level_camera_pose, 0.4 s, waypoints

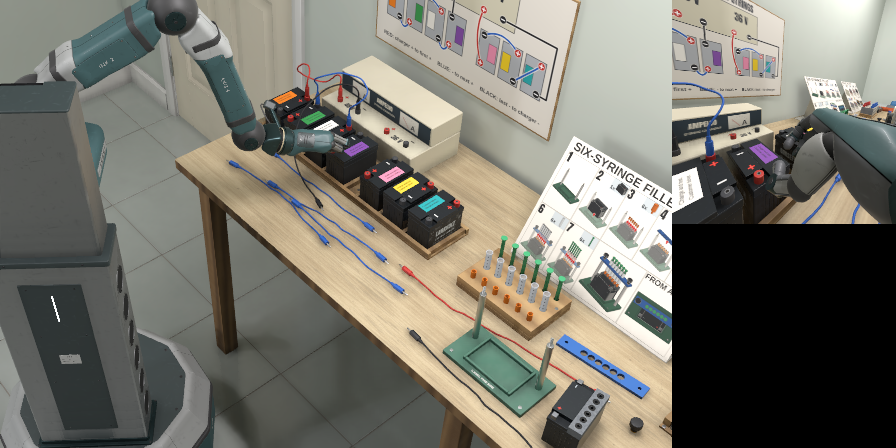R 19 1325 1684, 45 70 55, 89 -30 -35, 12, tips 18 28 107, 18 66 108, 6 43 74. Base. Camera 2226, 1 68 73, 100 -2 0
R505831671545570555589470465012t500500500i500500500m500500500 B500500500

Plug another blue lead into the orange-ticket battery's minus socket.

R502838646531594516595470495012
